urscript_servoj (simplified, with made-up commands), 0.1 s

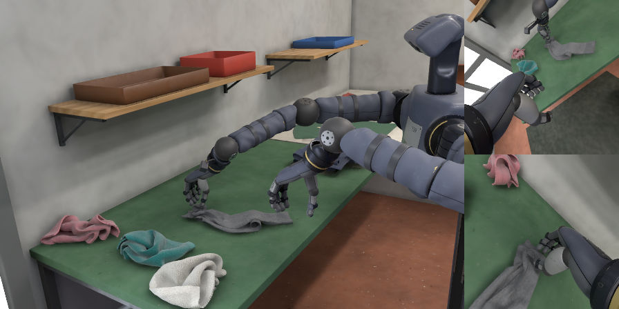R joints 91 0 -111 41 68 -63 77, 758 -65 48, 4 -2 -100, 91 -41 4, 22, tips 15 29 124, 22 66 125, 4 66 125, -13 64 121, -28 66 110. L joints 100 80 -84 121 96 -66 7, 459 288 193, 0 0 -100, -82 58 0, 52, tips 15 -13 124, 21 -80 125, 4 -80 125, -13 -81 122, -27 -83 109. Torso joints 606. Base. Camera 518 1229 647, 9 -94 -32, -100 -7 -5
right: servoj([1.5895, -0.0011, -1.9381, 0.7091, 1.1799, -1.1029, 1.3429])
right: rq_move(198)
right: set_thumb([0.015, 0.029, 0.124])
right: set_index([0.022, 0.066, 0.125])
right: set_middle([0.004, 0.066, 0.125])
right: set_ring([-0.013, 0.064, 0.121])
right: set_little([-0.028, 0.066, 0.110])
left: servoj([1.7491, 1.4029, -1.4725, 2.1073, 1.6681, -1.1455, 0.1164])
left: rq_move(118)
left: set_thumb([0.015, -0.013, 0.124])
left: set_index([0.021, -0.080, 0.125])
left: set_middle([0.004, -0.080, 0.125])
left: set_ring([-0.013, -0.081, 0.122])
left: set_little([-0.027, -0.083, 0.109])
set_torso([0.606])
set_base([0.000, 0.000, 0.0000])

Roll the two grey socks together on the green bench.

right: servoj([1.5932, -0.0126, -1.9053, 0.6571, 1.2225, -1.1246, 1.2797])
right: rq_move(124)
right: set_thumb([0.015, 0.011, 0.124])
right: set_index([0.021, 0.082, 0.125])
right: set_middle([0.004, 0.083, 0.125])
right: set_ring([-0.013, 0.082, 0.121])
right: set_little([-0.029, 0.082, 0.110])
left: rq_move(117)
left: set_thumb([0.015, -0.014, 0.124])
left: set_middle([0.004, -0.079, 0.125])
set_base([0.000, 0.000, 0.0006])
